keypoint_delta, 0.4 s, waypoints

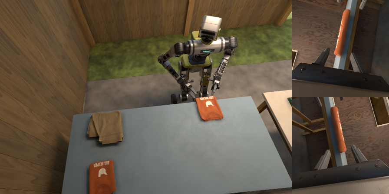R 374 1417 859, 54 0 -84, 0 -100 0, 65. L 549 1417 873, -40 0 -92, 0 100 0, 65. Base. Camera 1426, -6 85 52, 100 6 0

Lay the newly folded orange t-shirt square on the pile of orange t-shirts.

R524500455498501499498501499 L482500452500499500500499500 B500500500
